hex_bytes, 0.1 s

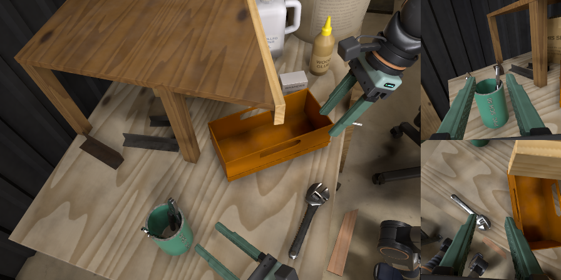R 167 507 369, -43 90 -10, -12 5 99, 42. L -72 597 177, -75 6 66, 66 11 74, 45. Camera 797, -10 83 55, 99 12 0

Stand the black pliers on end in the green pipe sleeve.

8008008008008008007838067FD7EB8008008006FD
